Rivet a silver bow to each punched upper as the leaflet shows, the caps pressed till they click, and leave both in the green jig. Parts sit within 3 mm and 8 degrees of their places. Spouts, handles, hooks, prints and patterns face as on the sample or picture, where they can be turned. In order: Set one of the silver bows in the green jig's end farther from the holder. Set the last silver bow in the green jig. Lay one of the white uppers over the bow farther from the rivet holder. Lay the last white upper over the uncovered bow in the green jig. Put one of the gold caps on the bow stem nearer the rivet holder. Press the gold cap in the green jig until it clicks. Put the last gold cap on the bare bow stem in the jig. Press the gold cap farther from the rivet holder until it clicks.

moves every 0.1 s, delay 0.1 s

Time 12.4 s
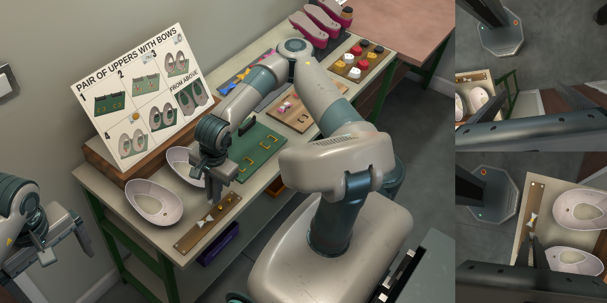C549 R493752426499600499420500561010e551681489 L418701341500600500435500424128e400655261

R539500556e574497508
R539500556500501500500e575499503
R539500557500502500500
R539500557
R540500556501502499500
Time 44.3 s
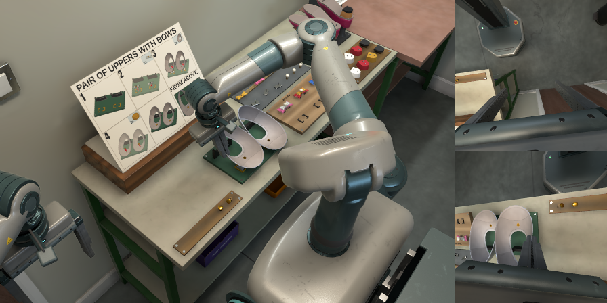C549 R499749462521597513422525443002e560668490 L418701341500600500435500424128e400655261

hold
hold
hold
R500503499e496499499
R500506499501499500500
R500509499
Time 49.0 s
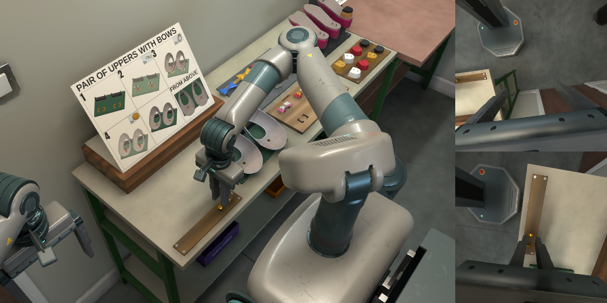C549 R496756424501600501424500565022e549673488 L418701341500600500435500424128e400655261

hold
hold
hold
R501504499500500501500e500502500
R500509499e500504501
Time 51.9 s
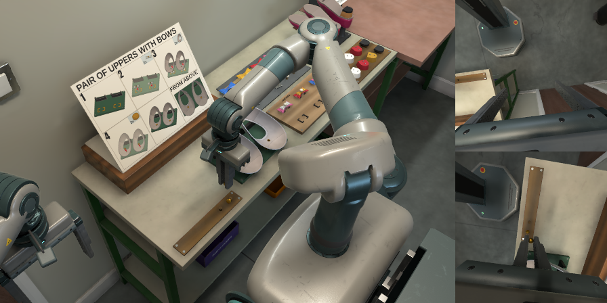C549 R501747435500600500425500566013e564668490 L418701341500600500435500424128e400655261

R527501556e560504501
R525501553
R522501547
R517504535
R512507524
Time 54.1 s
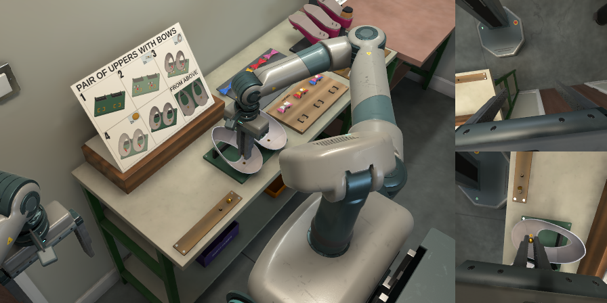C549 R514753464500600500425500566013e594674490 L418701341500600500435500424128e400655261

R500516498
R500519498499499501500
R500517498
R500512499e496503500
R500506499
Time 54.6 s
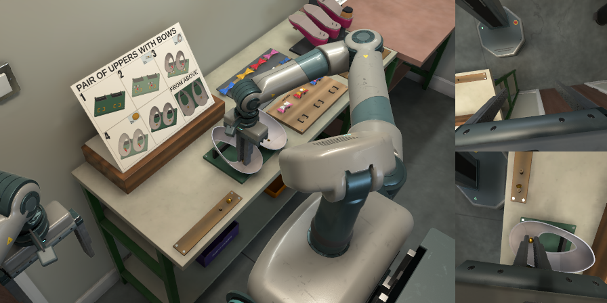C549 R514760464500600499424500565013e594677491 L418701341500600500435500424128e400655261

R500502500
hold
hold
hold
R501499499500500500510
R501499499500500500504
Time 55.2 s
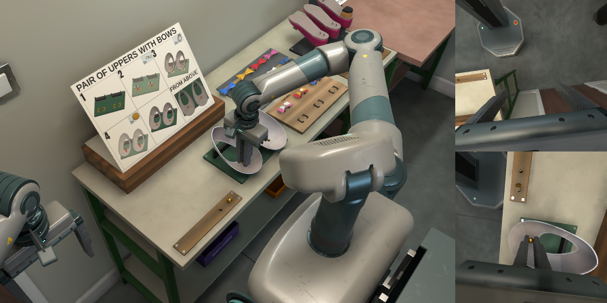C549 R514761464499600499424500565023e593676491 L418701341500600500435500424128e400655261

R501498499
R500495499
R500494500
R501494500
R502496501
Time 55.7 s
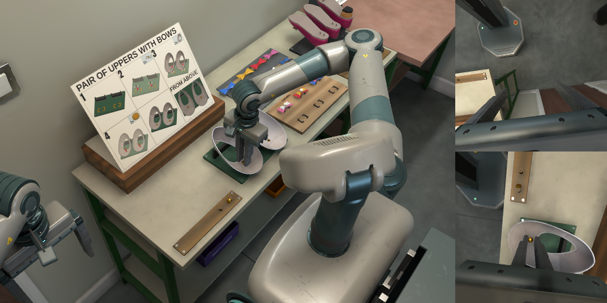C549 R514760464499600499424500565017e594676491 L418701341500600500435500424128e400655261

R502497500
hold
hold
R501499499501500500483
hold
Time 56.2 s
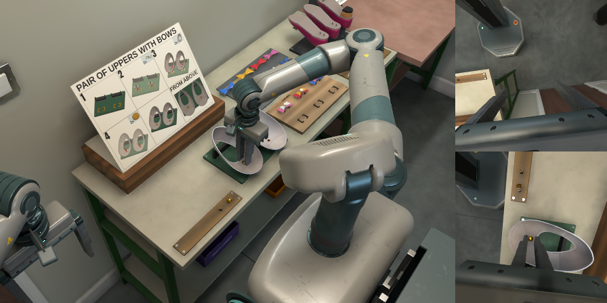C549 R514759464499600499424500565012e594676490 L418701341500600500435500424128e400655261

hold
hold
R500501500
R500504500
R501507500
R502509500
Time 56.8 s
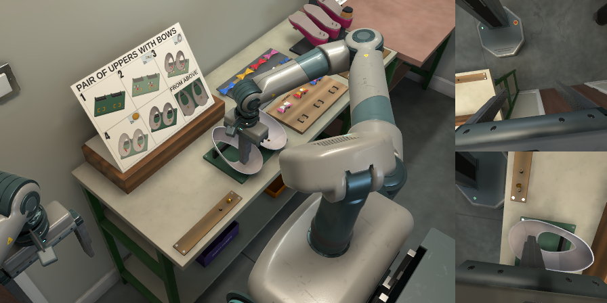C549 R514760464500600500424500565000e594676491 L418701341500600500435500424128e400655261

R503510500
R503514500
R504517500
R505520500
R505521500
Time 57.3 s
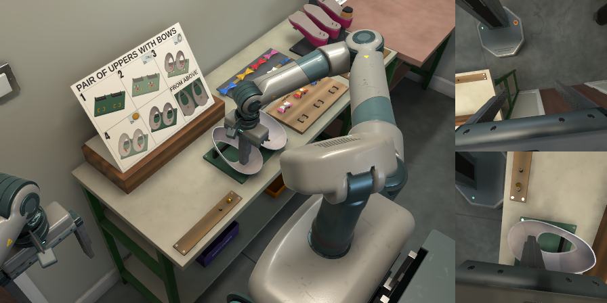C549 R514761464499600501424498565000e594677491 L418701341500600500435500424128e400655261

hold
hold
R504517500
R504513500
R503506500
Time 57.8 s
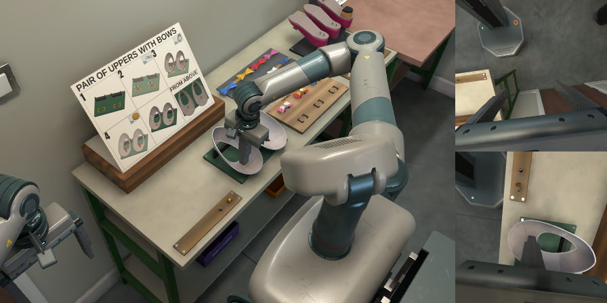C549 R514761464498600501424498565000e594677490 L418701341500600500435500424128e400655262

R501498499
R501492499
R501485499501500499500
R502475500505499496500e487484501
R502469500510498493500e476479502
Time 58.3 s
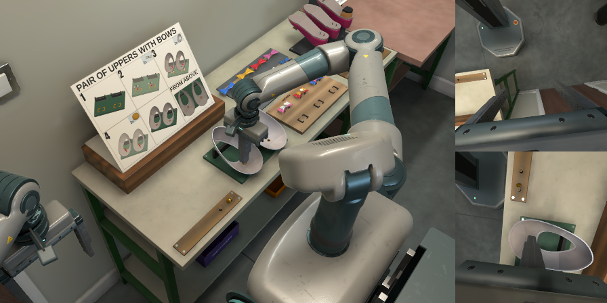C549 R514758465500600501424500565000e594676491 L418701342500600500435500424128e400655262

R501472497512497492500e468479502
R498478493512497491524e459480501
R496487486513497490500
R494492478515496489500
R491496471518496488500
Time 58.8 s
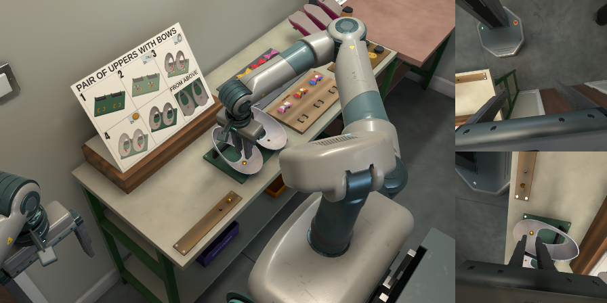C549 R513748461514597521421498561024e574666491 L418701341500600500435500424128e400655261

R489497467519495487500
R488498464519495487500e395482472
R487497463519495487500e392471458
R488496463519496487500e393469445
R488496464519496487500e400480438
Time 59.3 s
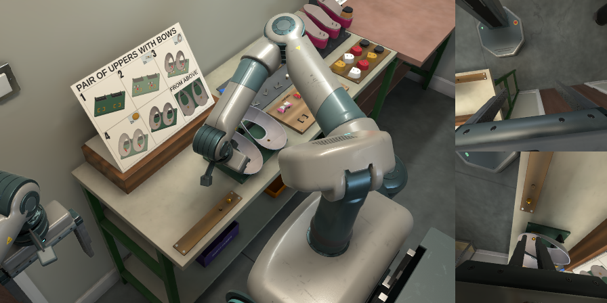C549 R508747446529582549416498554024e530657478 L418701341500600500435500424128e400655261

R488496465518496487500e410485433
R489498467517496487500e418486426
R491502473514496489500e434489430
R494508480511497493500e453501447
R497520488e471516470
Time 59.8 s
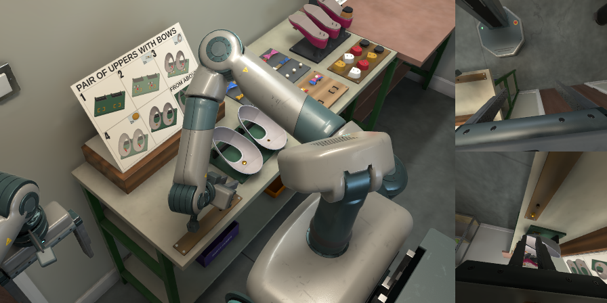C549 R503747433539561569413500549024e496652449 L418701341500600500435500424128e400655262

R499530494502500499500
R500530498
R501524499
R501514499
hold
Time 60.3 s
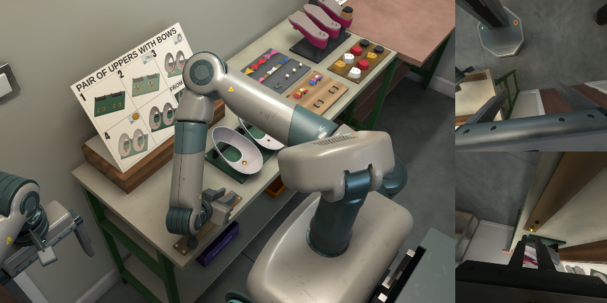C549 R502758431540559570413500549024e491660445 L418701341500600500435500424128e400655262

hold
hold
hold
R501500500
hold
R501500500
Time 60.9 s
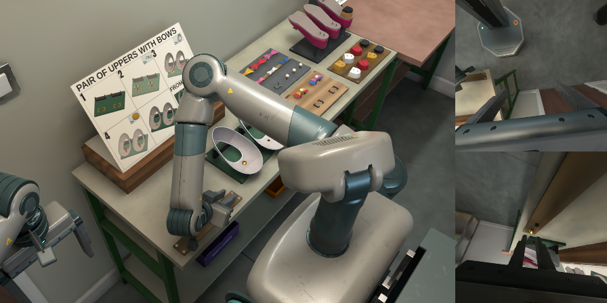C549 R502759431539560570413500549024e491662445 L418701341500600500435500424128e400655262

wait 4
R502500500
hold
hold
hold
R502504501500500500497
R502509501
R502512500
R502511500
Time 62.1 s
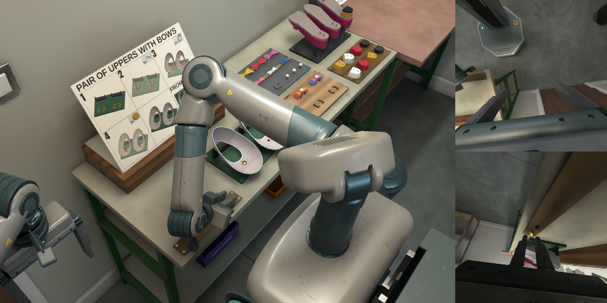C549 R502761431540560570413500549021e490664445 L418701341500600500435500424128e400655262

R501508500
hold
R501501500
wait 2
R502500500
R502500501
hold
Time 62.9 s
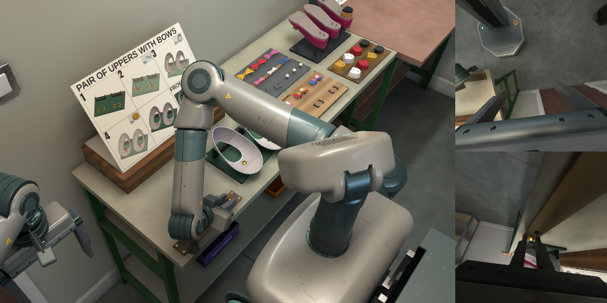C549 R503764431539560570413500549021e490666445 L418701341500600500435500424128e400655262

R501500501
hold
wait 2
R501499500500500500488
hold
hold
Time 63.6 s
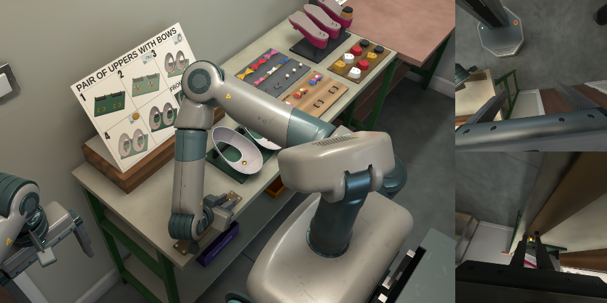C549 R503764431540560570413500549014e490666445 L418701341500600500435500424128e400655262

hold
hold
R501499500500500500495
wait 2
R501493500
R501484500
R501470499496501503500
R502459499492502505500
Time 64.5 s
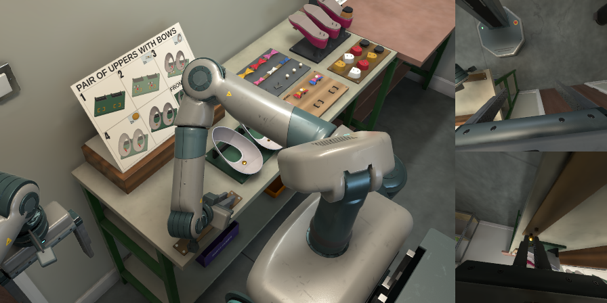C549 R502759431539561569413500549014e492662446 L418701341500600500435500424128e400655262

R505455504490503507500
R509459511490503508500e545456533
R514473522488503509500e557467542
R519487531486504510500e571478552
R525497541485504510500e587490560
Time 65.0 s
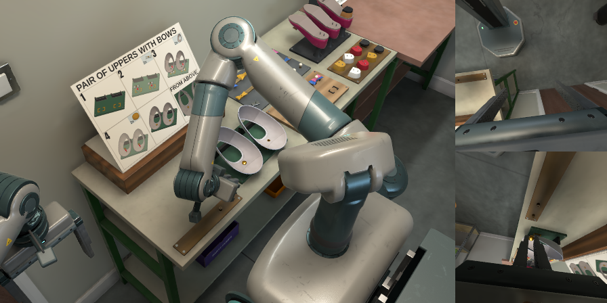C549 R505745436534574558415498552014e507646458 L418701341500600500435500424128e400655262

R529501548485504510500e599498559
R531503551485504511500e611503554
R532503552485504511500
R532503552486504511500
R531502552486504511500
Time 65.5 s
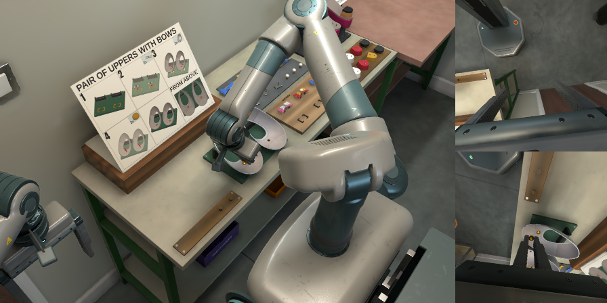C549 R519746459523591534419498559014e561646485 L418701341500600500435500424128e400655261

R531502553486504511500
R532502553485504511500
R531502553485504511500e599541493
R530501551486504510500
R525503541489503508500
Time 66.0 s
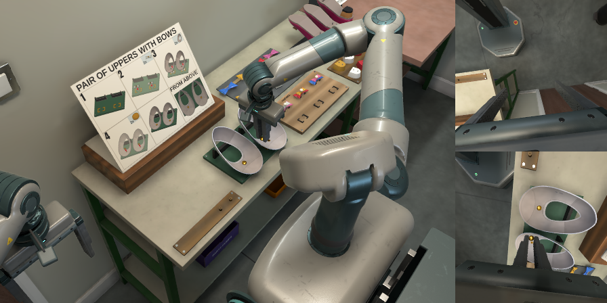C549 R530747480509599513423499563014e601658487 L418701341500600500435500424128e400655261

R518505529493502506500
R510509515e517518496
R504513507499500501500
R501512501
hold
